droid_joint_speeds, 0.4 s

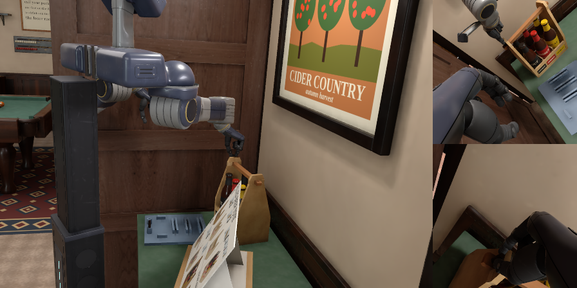R joints -32 81 -94 24 51 -72 83, 612 166 306, 3 -2 -100, 96 -29 3, 1, tips 15 35 124, 16 57 126, 7 44 65, -10 42 57, -22 41 52. L joints 106 57 -55 121 92 -101 -23, 303 363 443, 0 -1 -100, -87 50 0, 31, tips 15 -24 125, 24 -70 125, 7 -70 125, -10 -40 66, -22 -39 59. Torso joints 791. Base. Camera -406 -1053 788, 58 77 -27, 81 -59 6

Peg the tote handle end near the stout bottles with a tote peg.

[0.00, 0.00, 0.00, 0.00, 0.00, 0.00, 0.00, 0.92, 0.000, -0.011, 0.000, -0.002, 0.015, 0.000, 0.000, 0.002, 0.010, 0.000, 0.001, 0.005, -0.001, 0.000, 0.005, 0.00, 0.00, 0.00, 0.00, 0.00, 0.00, 0.00, 0.68, 0.000, 0.000, 0.000, 0.000, 0.000, 0.000, 0.000, 0.000, 0.000, 0.000, 0.000, 0.000, 0.000, 0.000, 0.000, 0.000, 0.000, 0.000, 0.000]
